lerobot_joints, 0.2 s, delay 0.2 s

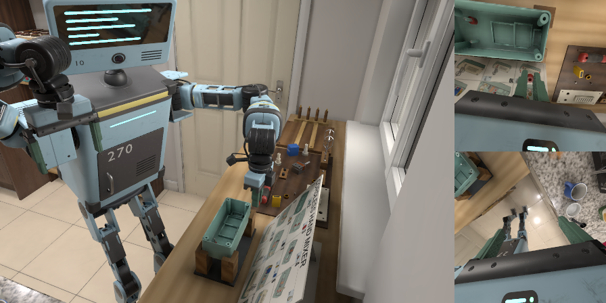R joints 11 138 34 111 143 -91 39, 328 -281 417, 0 0 -100, 0 -100 0, 110. L joints 113 25 -95 81 -83 89 -111, 542 128 164, 0 1 -100, -23 97 1, 12. Torso joints 482. Base. Camera 945 -491 760, -56 66 -50, 76 65 2
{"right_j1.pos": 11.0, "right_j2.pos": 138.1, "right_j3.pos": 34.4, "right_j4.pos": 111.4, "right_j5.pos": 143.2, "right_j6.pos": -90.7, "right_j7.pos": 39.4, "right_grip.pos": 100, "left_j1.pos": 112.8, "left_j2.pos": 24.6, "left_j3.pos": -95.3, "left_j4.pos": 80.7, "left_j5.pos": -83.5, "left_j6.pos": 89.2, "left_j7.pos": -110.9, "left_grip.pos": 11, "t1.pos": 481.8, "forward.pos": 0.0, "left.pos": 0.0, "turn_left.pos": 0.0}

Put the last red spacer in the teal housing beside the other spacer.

{"right_j1.pos": 11.0, "right_j2.pos": 138.0, "right_j3.pos": 34.4, "right_j4.pos": 111.4, "right_j5.pos": 143.2, "right_j6.pos": -90.7, "right_j7.pos": 39.4, "right_grip.pos": 100, "left_j1.pos": 111.5, "left_j2.pos": 7.9, "left_j3.pos": -93.9, "left_j4.pos": 68.1, "left_j5.pos": -83.9, "left_j6.pos": 89.5, "left_j7.pos": -115.5, "left_grip.pos": 0, "t1.pos": 481.7, "forward.pos": 0.0, "left.pos": 0.1, "turn_left.pos": 0.0}
